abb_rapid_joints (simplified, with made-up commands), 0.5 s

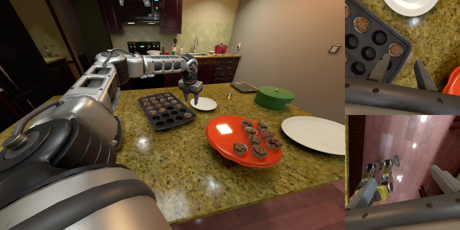R joints 10 136 15 98 140 -104 17, 299 -356 396, 0 0 -100, 0 -100 0, 110. L joints 109 61 -112 79 -87 73 27, 542 425 136, 27 5 -96, 18 -98 0, 50. Torso joints 465. Base. Head 49 35. Camera 97 67 440, 53 62 -58, 76 -65 0
T_ROB_R: MoveAbsJ [9.8,135.7,15.4,98.4,140.5,-103.8,17.4], v10, fine, tool0;
T_ROB_R: g_MoveTo 110.0;
T_ROB_L: MoveAbsJ [109.1,61.0,-112.0,78.7,-87.2,72.7,27.5], v10, fine, tool0;
T_ROB_L: g_MoveTo 49.7;
Set_torso [464.5];
Set_base [0.0,0.0,0.0];
Set_head [49.3,35.5];

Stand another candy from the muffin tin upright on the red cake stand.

T_ROB_L: MoveAbsJ [97.2,59.7,-107.2,53.2,-78.2,62.2,-6.4], v300, fine, tool0;
Set_base [-0.3,0.0,0.0];
